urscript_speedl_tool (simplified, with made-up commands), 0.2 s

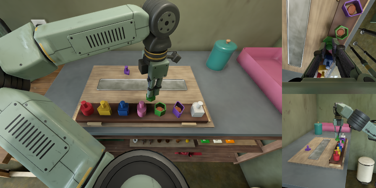R 40 347 314, -1 100 1, 33 1 -94, 17. Base. Head 0 50. Camera 1297, 0 76 65, 100 0 0

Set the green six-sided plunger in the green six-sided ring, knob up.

speedl(in_tool([0.077, 0.133, 0.012, -0.01, 0.00, 0.09]), a=5)
rq_move(225)
set_base([0.000, 0.000, 0.00])
set_head([0.00, 0.00])
